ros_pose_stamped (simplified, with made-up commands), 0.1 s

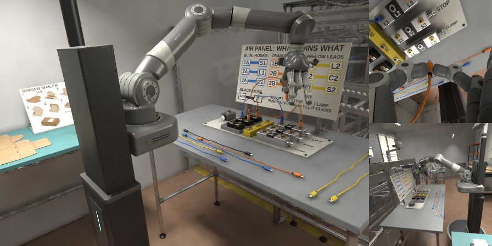R 641 -222 234, -10 7 -99, -58 -81 0, 6, tips 0 -16 159, 30 108 171, 0 13 160, -30 95 176. Base. Camera -375 -801 521, 58 75 -32, 77 -63 -8
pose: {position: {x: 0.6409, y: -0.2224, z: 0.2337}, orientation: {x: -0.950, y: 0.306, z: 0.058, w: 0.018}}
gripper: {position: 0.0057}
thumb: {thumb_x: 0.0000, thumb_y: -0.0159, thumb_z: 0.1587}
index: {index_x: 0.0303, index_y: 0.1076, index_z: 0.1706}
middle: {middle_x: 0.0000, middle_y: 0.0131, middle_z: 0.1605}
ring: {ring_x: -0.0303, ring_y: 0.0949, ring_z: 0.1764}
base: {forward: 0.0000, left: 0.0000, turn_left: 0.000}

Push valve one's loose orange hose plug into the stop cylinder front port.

pose: {position: {x: 0.6753, y: -0.2235, z: 0.2243}, orientation: {x: -0.914, y: 0.397, z: 0.077, w: 0.036}}
gripper: {position: 0.0000}
thumb: {thumb_x: 0.0000, thumb_y: 0.0026, thumb_z: 0.1458}
index: {index_x: 0.0303, index_y: 0.1079, index_z: 0.1705}
middle: {middle_x: 0.0000, middle_y: -0.0159, middle_z: 0.1394}
ring: {ring_x: -0.0303, ring_y: 0.0947, ring_z: 0.1765}
